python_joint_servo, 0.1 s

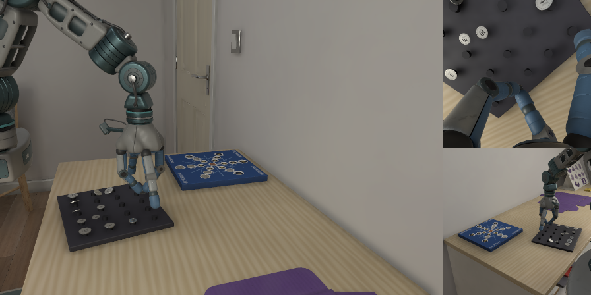R joints 68 -43 23 113 1 45 -30, 448 -310 67, -1 0 -100, 100 8 -1, 0, tips 0 -8 157, 106 0 150, 0 9 158, -106 0 152. Torso joints 549. Base. Camera 321 -1077 403, 38 88 -29, 92 -39 3
arm.servo_j([1.183, -0.742, 0.402, 1.965, 0.010, 0.778, -0.531])
arm.gripper.move(0.000)
arm.move_thumb(0.000, -0.008, 0.157)
arm.move_index(0.106, 0.000, 0.150)
arm.move_middle(0.000, 0.009, 0.158)
arm.move_ring(-0.106, 0.000, 0.152)
torso.move(0.549)
base.move(0.000, 0.000, 0.000)

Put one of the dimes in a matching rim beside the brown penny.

arm.servo_j([1.077, -0.728, 0.453, 1.882, 0.008, 0.811, -0.439])
arm.move_thumb(0.000, 0.001, 0.153)
arm.move_index(0.103, 0.000, 0.152)
arm.move_middle(0.000, -0.004, 0.151)
arm.move_ring(-0.103, 0.000, 0.153)
